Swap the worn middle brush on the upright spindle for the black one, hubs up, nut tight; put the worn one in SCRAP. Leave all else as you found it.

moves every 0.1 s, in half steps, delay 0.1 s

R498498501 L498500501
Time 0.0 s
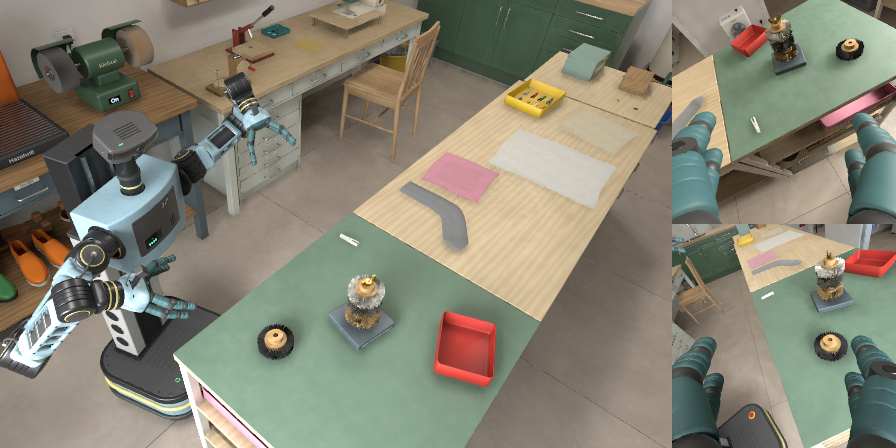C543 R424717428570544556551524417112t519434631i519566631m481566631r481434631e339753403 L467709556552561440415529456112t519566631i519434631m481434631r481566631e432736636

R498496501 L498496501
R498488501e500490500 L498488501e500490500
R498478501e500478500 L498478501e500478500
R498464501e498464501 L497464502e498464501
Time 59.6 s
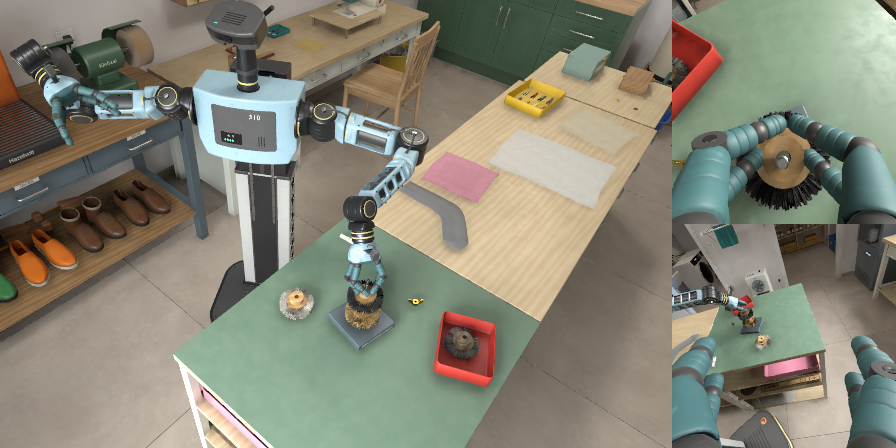C543 R364661505571545446432524431112t519434631i519566631m481566631r481434631e319696583 L539749455516582445404500472000t519511627i519494625m481476631r481524631e569696550

L499522503
hold
hold
hold
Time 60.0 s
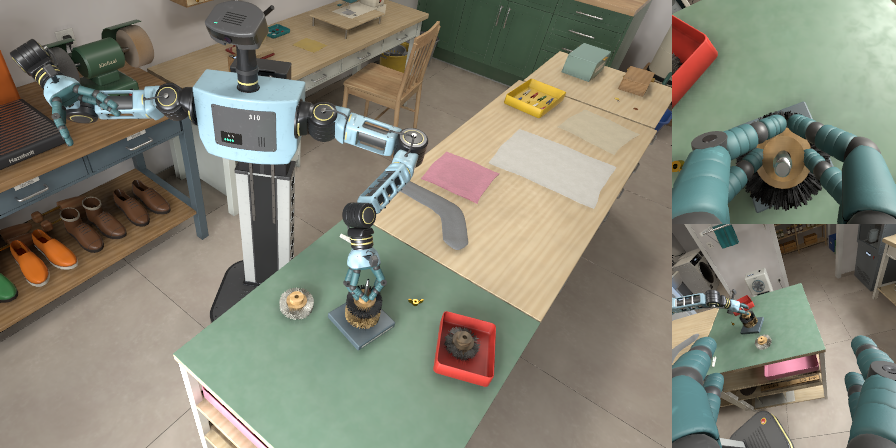C543 R364661505571544446432524431112t519434631i519566631m481566631r481434631e319696583 L539753455516582445404500472000t519511627i519494625m481476631r481524631e569697550

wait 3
Lt500501500m500519493
Lt500508503i500491503m500511497r500490497
Lt500520504i500477505m500496500r500505500
Lt500526503i500469505m500486500r500514500
Li500475503m500485500r500516500
L501498502r500512500
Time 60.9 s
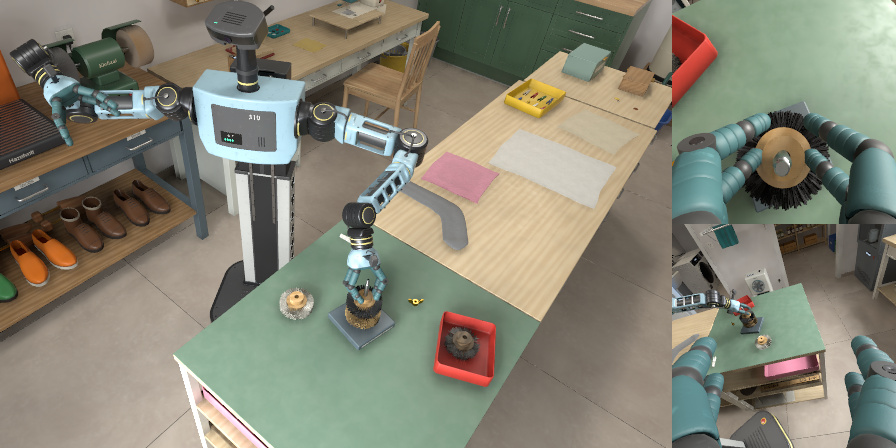C543 R363661505571544446432524431112t519434631i519566631m481566631r481434631e319696583 L539753455516582445404500472037t519529631i519476630m481472631r481528631e569697550

Lt500504500m500495500r500505500
hold
L501498502
L501494502
L501486502
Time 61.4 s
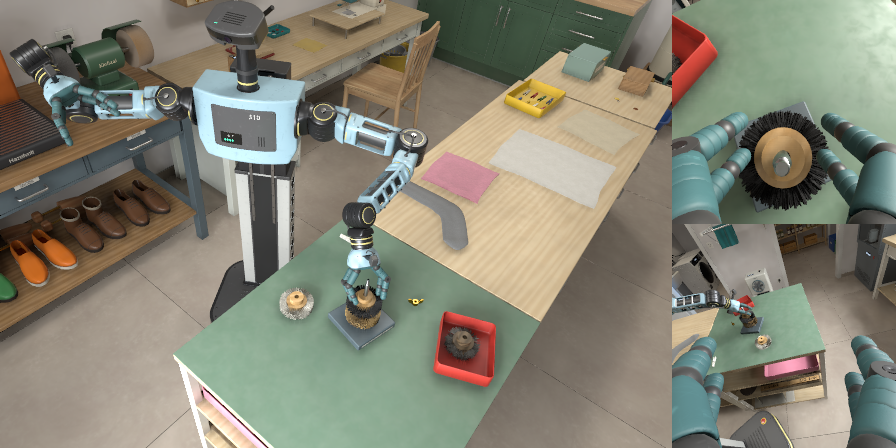C543 R363661505571544446432524431112t519434631i519566631m481566631r481434631e319696583 L539753455516582445404500472061t519539631i519461631m481461631r481539631e569696550

L499466503500502500500
L498442504500504500500
L493412504500510500500
L482390506500514500500
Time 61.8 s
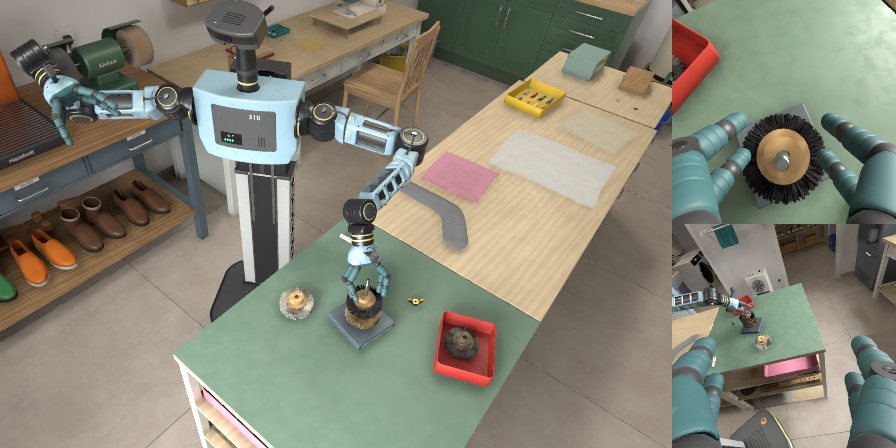C543 R363661505571544446432524431112t519434631i519566631m481566631r481434631e319696583 L539748455516582445404500473062t519539631i519461631m481461631r481539631e570696551

L465390511500518500500
L443408517500518500500
L418450522500518500500
L400494526503518501500e489500465
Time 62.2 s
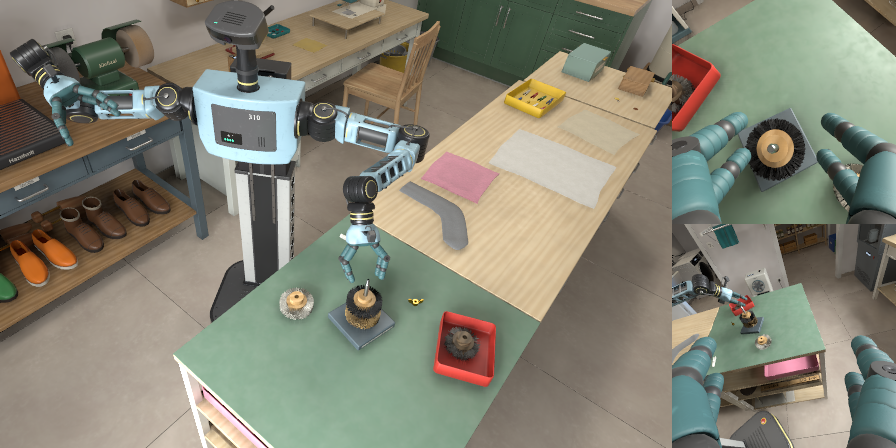C543 R363661505571544446432524431112t519434631i519566631m481566631r481434631e319696583 L533731456511582444402500481062t519539631i519461631m481461631r481539631e570693551

Re500502496 L392538529503518501500e485506462
L392564529503518501500
L399584529500518500500
L405594528500520500500
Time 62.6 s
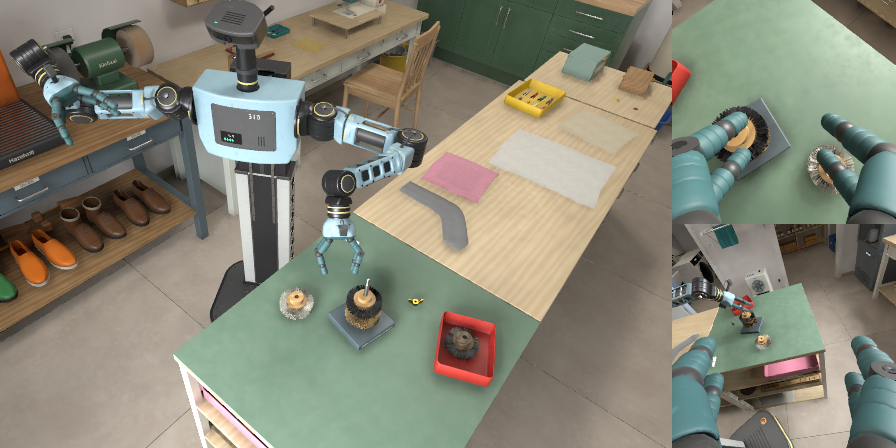C543 R363661505571545446432524431112t519434631i519566631m481566631r481434631e319697583 L516733460505582444400500492062t519539631i519461631m481461631r481539631e567694545

L413604525501520502500
L419608524501520502500
L425610523501520502500
L436608521501518502500
